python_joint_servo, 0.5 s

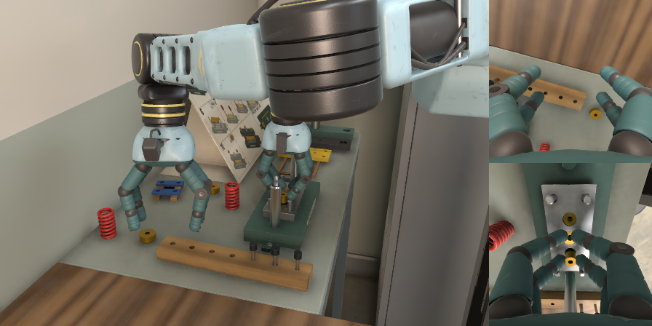R joints 67 2 -91 97 -113 91 94, 327 86 880, -1 0 -100, -100 -1 1, 3, tips 19 -11 129, 19 8 129, -19 13 131, -19 -13 131. L joints 87 63 -97 106 -101 91 58, 447 330 935, -5 20 -98, 97 25 0, 69, tips 19 42 131, 19 -42 131, -19 -43 131, -19 43 131. Torso joints 725. Base. Camera 166 850 1273, 28 -87 -40, -95 -30 -1
right.servo_j([1.174, 0.043, -1.584, 1.695, -1.965, 1.593, 1.642])
right.gripper.move(0.003)
right.move_thumb(0.019, -0.011, 0.129)
right.move_index(0.019, 0.008, 0.129)
right.move_middle(-0.019, 0.013, 0.131)
right.move_ring(-0.019, -0.013, 0.131)
left.servo_j([1.512, 1.107, -1.687, 1.853, -1.756, 1.594, 1.018])
left.gripper.move(0.069)
left.move_thumb(0.019, 0.042, 0.131)
left.move_index(0.019, -0.042, 0.131)
left.move_middle(-0.019, -0.043, 0.131)
left.move_ring(-0.019, 0.043, 0.131)
torso.move(0.725)
base.move(0.000, 0.000, 0.000)

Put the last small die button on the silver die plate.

right.servo_j([1.175, 0.051, -1.585, 1.701, -1.968, 1.590, 1.639])
right.gripper.move(0.007)
right.move_thumb(0.019, -0.012, 0.130)
right.move_index(0.019, 0.010, 0.129)
right.move_middle(-0.019, 0.009, 0.129)
right.move_ring(-0.019, -0.009, 0.129)
left.move_index(0.019, -0.043, 0.131)
